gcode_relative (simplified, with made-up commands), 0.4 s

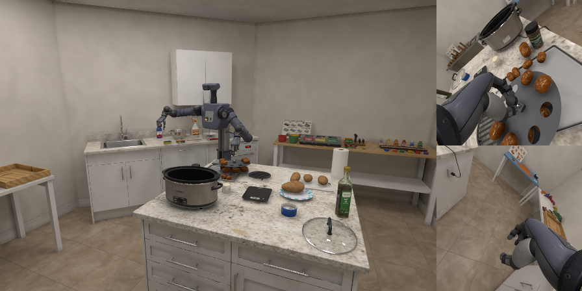R 520 -291 288, 0 -1 -100, 97 26 0, 22, tips 15 21 124, 15 73 126, 7 43 74, -10 40 66, -21 39 59. L 413 607 172, 1 0 -100, -91 -42 -1, 22, tips 15 -27 124, 23 -63 125, 6 -63 126, -10 -43 56, -22 -42 51. Base. Camera 1972 1981 715, -69 -69 -22, -71 71 0

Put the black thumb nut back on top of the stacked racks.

T1 G91 G1 X0.0 Y0.0 Z0.0 A0.0 B0.0 C0.0 S21.9
T2 G91 G1 X-2.1 Y6.6 Z-16.0 A0.1 B0.1 C2.9 S7.2
